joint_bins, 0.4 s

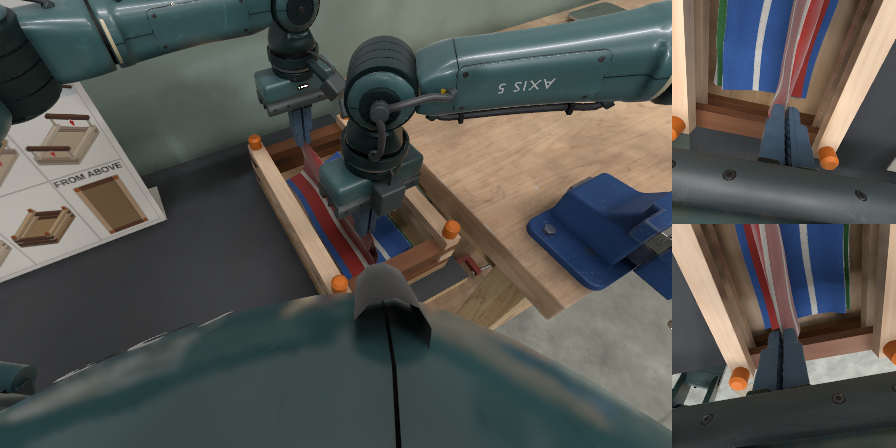R joints 97 16 -102 107 -85 79 54, 368 1 129, -1 0 -100, 59 -81 -1, 2. L joints 88 25 -92 77 89 -87 -93, 541 119 128, 0 0 -100, -58 81 0, 2. Torso joints 384. Base. Head 7 54. Camera 101 9 501, 58 7 -81, 12 -99 0

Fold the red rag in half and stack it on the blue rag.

121 137 120 126 118 122 118 0 120 111 126 106 123 135 123 0 128 128 128 128 128 128
